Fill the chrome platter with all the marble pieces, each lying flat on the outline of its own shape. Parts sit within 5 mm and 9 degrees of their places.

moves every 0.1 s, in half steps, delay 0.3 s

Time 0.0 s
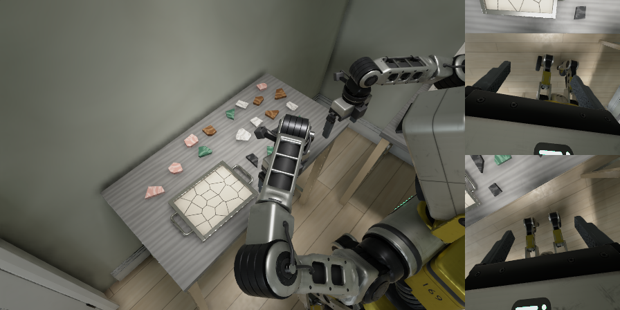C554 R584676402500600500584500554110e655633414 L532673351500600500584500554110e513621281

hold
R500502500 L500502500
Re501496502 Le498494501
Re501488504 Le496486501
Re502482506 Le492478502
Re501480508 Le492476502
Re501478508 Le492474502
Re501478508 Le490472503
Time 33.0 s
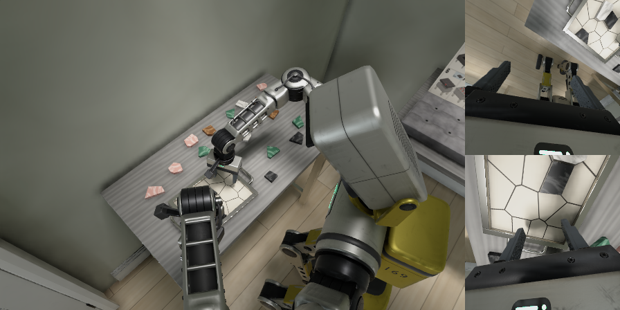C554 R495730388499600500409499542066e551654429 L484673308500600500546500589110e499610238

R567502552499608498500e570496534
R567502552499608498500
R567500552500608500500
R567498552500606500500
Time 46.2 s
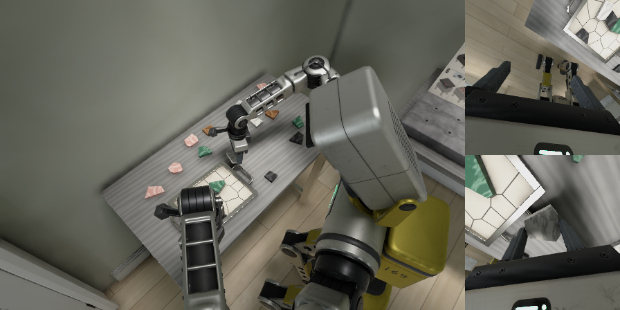C554 R503727407500600501483499598059e565652438 L484674308500600500546500589110e499610238

R482512413500576500500e447506454
R486518437498570501500e460508462
R492516463498552501500e478508478
R497506484e491504490
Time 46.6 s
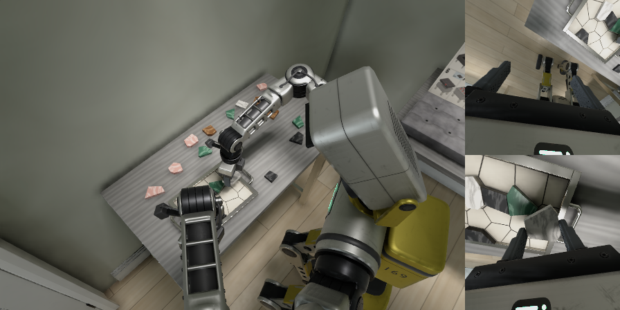C554 R498727384500600501542499591059e551653429 L484673308500600500546500589110e499610238

R499500496500506500500e500502500
hold
hold
R503504501
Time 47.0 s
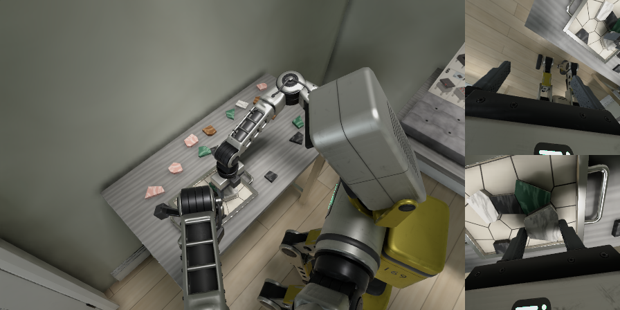C554 R496730375500600500572500570059e545654423 L484673308500600500546500589110e499610238

R503510501
R502516499501502502500
R500518500
R500518500500500500500
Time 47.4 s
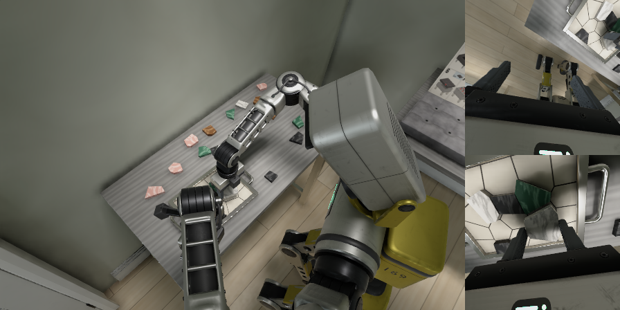C554 R496731375500600500572500570059e545655423 L484673308500600500546500589110e499611238

R498516501
R498510501
hold
hold
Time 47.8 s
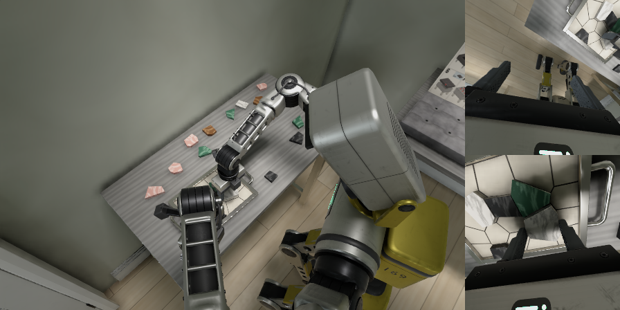C554 R496734375500600500572500569059e545657423 L484673308500600500546500589110e499611238

R500500500500500500510
R500500500500500500507
hold
hold
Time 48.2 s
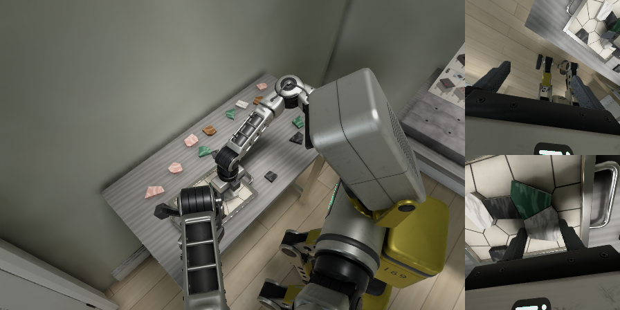C554 R496736375500600500572500569059e544658423 L484673308500600500546500589110e499611238

R500496500
R500478500
R502462506500502500500
R515468533500514500500
R530486566500528500500
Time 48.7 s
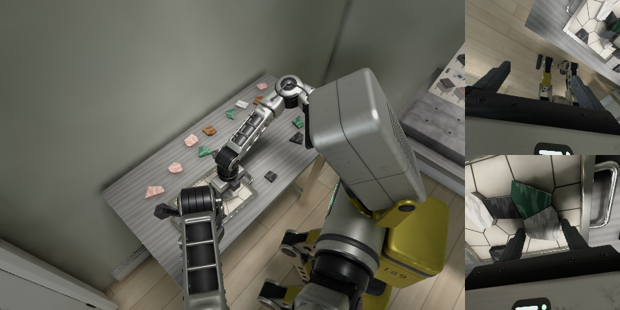C554 R496735375500600500572500569066e544658423 L484673308500600500546500589110e499611238

R541498592500536500500e567490556
R546500601500536500500e578490559
R547500605500538500500e585492554
R550502608499538498500e590496549
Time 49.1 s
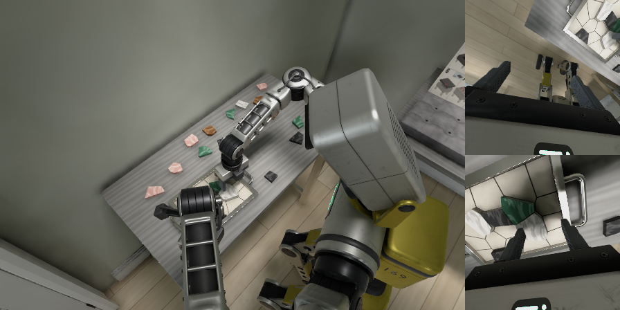C554 R500730384500600500581500559066e550655428 L484673308500600500546500589110e499611238

R548502608499538498500e589496540
R547500607500538500500e586498533
R547500607502538499500e580498525
R547500607502538499500
